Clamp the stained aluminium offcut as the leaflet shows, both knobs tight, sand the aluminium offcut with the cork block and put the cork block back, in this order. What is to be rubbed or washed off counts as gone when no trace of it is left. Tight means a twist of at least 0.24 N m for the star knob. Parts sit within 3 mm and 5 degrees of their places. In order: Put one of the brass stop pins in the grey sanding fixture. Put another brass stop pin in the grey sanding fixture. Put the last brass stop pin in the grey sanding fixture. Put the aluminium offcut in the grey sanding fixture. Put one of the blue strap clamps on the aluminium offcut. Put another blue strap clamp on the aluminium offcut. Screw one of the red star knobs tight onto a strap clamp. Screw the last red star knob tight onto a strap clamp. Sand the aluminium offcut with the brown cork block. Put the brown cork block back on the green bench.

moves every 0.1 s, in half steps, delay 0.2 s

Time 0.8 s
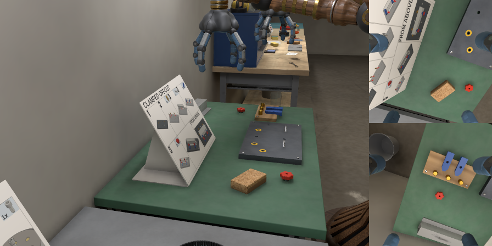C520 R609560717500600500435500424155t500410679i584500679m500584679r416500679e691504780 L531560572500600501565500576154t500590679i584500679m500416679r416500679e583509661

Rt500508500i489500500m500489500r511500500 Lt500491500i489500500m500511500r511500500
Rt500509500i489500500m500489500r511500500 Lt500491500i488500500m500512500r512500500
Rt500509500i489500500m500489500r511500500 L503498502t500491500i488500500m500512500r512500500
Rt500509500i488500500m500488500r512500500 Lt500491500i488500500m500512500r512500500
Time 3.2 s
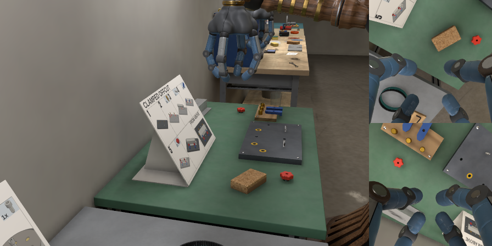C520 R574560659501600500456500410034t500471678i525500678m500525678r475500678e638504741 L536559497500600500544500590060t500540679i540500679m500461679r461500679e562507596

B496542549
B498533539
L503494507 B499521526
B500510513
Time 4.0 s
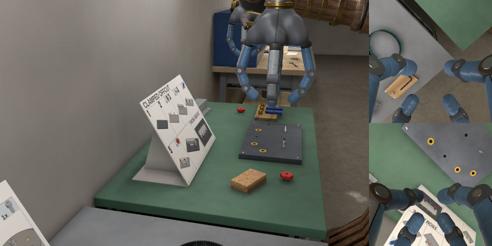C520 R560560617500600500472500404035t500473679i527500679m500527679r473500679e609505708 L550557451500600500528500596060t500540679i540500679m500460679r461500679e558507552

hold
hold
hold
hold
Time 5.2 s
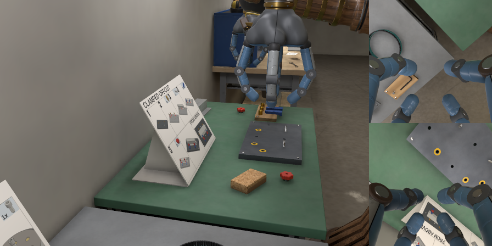C520 R566574630500600500469500405035t500473679i527500679m500527679r473500679e618512720 L550558450500600500528500596060t500540679i540500679m500460679r461500679e558507551

R531566568500504500500e551540554
R533566569500506500500e555536552
R533566569e555538547
R533566569500504500500
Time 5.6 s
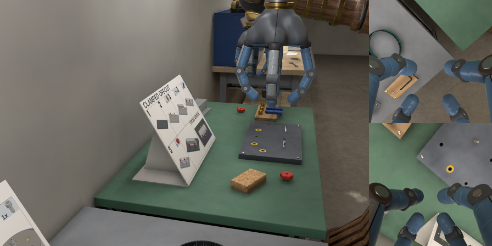C520 R573589645500600500465500406035t500473679i527500679m500527679r473500679e630521733 L550558450500600500528500596060t500540679i540500679m500460679r461500679e558507551

R533564569500506500500
R533566569
R534566567502504501500e563536535
R534566567502506501500e561530530
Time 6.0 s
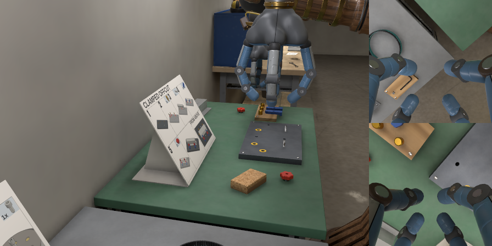C520 R580604660500600499463500407035t500473679i527500679m500527679r473500679e644531743 L550558450500600500528500596060t500540679i540500679m500460679r461500679e558507551

R532566566e564532529
R532566566500504500500e564536525
R532560564500506500500e562532521
R525548552e546522513
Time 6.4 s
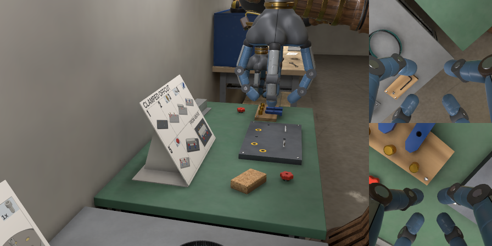C520 R588620676500600500459500409035t500473679i527500679m500527679r473500679e659538749 L550558450500600500528500596060t500540679i540500679m500460679r461500679e558507551

R517534534
R510516518
hold
hold
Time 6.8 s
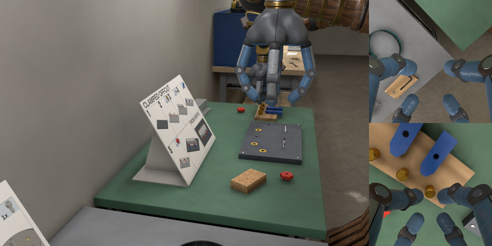C520 R591627683500600500458499409035t500473679i527500679m500527679r473500679e668541752 L550558450500600500528500596060t500540679i540500679m500460679r461500679e558507551

hold
hold
R501498498500502500500
R501508498
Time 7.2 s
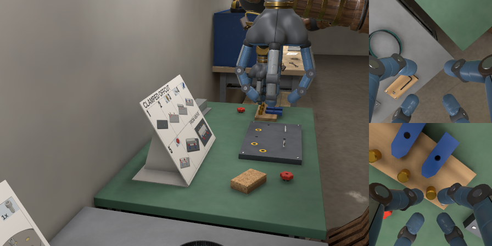C520 R591627683500600500458500409035t500473679i527500679m500527679r473500679e668541752 L550558450500600500528500596060t500540679i540500679m500460679r461500679e558507551

R499526497
R499538497
R499540497
R502536497t500505500i495500500m500495500r505500500
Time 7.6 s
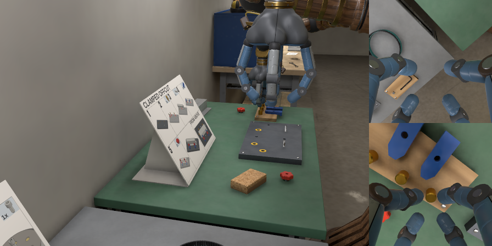C520 R590633682500600500457500410035t500473679i527500679m500527679r473500679e667545751 L550558450500600500528500596060t500540679i540500679m500460679r461500679e558507551

R501532498
R501522498t500505500i495500500m500495500r505500500
R503510499t500505500i495500500m500495500r505500500
Rt500505500i495500500m500495500r505500500e492494498
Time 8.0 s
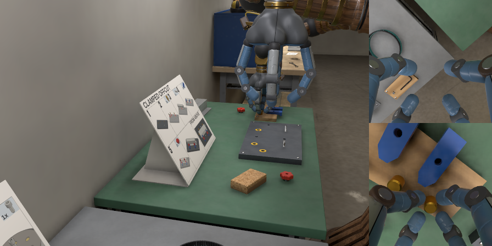C520 R590639682500600500457500410026t500477679i523500679m500523679r477500679e667549750 L550558450500600500528500596060t500540679i540500679m500460679r461500679e558507551

Rt500505500i495500500m500495500r505500500
Rt500505500i494500500m500495500r506500500
Rt500501500i494500500m500499500r506500500
Rt500504498i495500497m500495497r505500497
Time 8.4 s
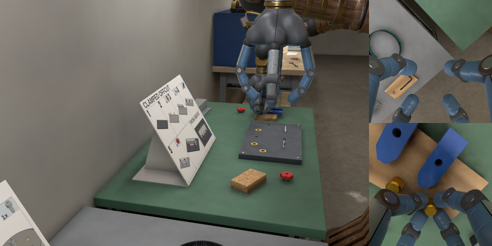C520 R590639682500600500457500410017t500482680i518500680m500519680r482500680e667548751 L550558450500600500528500596060t500540679i540500679m500460679r461500679e558507551

Rt500508495i489500493m500488493r512500493
Rt500513492i483500488m500482489r518500488
Ri482500489m500482490
hold
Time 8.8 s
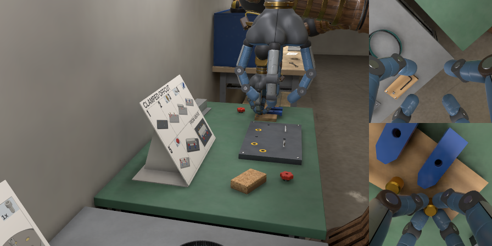C520 R590639682500600500457500410014t500484679i517500679m500517679r483500679e667548751 L550558450500600500528500596060t500540679i540500679m500460679r461500679e558507551

Ri483500490
R501498498
R499498497
hold
hold
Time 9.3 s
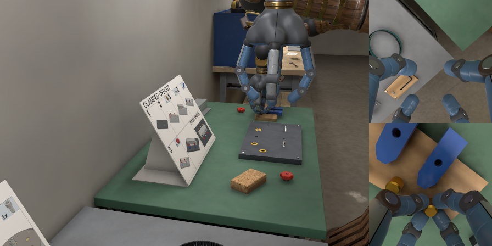C520 R590639682500600500457500410014t500484678i517500678m500517678r483500679e666548750 L550558450500600500528500596060t500540679i540500679m500460679r461500679e558507551

R501476498
R500456496
R498452480502500501500
R495460462
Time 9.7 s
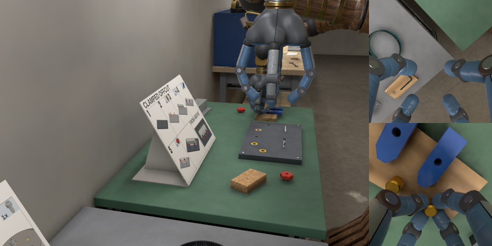C520 R590635682500600500457500410014t500484678i517500678m500517678r483500679e666546751 L550558450500600500528500596060t500540679i540500679m500460679r461500679e558507551

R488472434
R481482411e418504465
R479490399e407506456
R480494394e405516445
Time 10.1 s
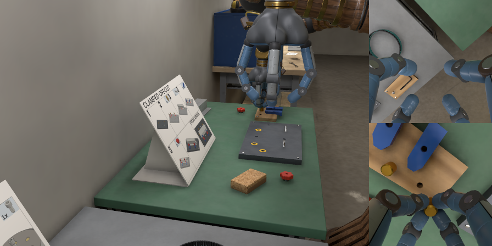C520 R587628668500600501457500410014t500484678i517500678m500517678r483500679e654545747 L550558450500600500528500596060t500540679i540500679m500460679r461500679e558507551

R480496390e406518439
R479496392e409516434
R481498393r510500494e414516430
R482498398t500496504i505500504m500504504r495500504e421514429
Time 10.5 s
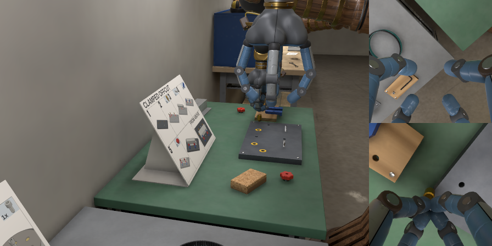C520 R582628648500600501457501410003t500489676i511500675m500511675r490500675e634547734 L550558450500600500528500596060t500540679i540500679m500460679r461500679e558507551

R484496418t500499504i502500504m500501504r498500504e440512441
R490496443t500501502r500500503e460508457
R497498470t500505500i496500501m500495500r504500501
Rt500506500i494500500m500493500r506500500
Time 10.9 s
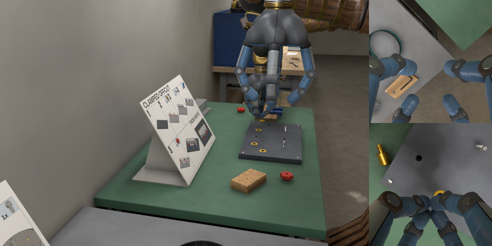C520 R578627628500600501457501410007t500487679i514500679m500513679r486500679e620549721 L550558449500600500528500596060t500540679i540500679m500460679r461500679e558507551

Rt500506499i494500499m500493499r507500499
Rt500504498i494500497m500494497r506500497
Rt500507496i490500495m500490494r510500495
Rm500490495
